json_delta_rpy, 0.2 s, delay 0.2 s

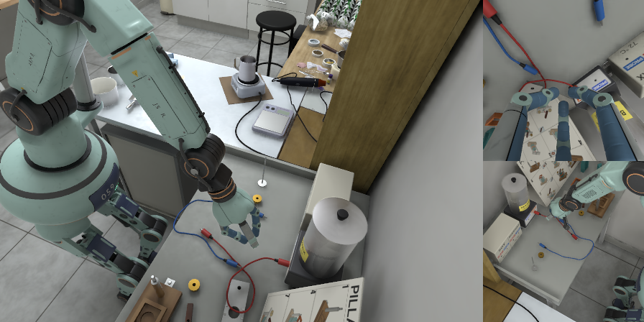R 525 -107 98, 46 -12 -88, 88 19 44, 17, tips 0 -16 146, 14 9 147, -14 8 146. Base. Camera 563 -449 745, -14 66 -74, 97 24 4

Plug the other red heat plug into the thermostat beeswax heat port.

{"arm": {"position": {"x": -11.2, "y": 2.3, "z": -0.2}, "rotation": {"roll": -1.9, "pitch": 6.3, "yaw": 8.8}}}
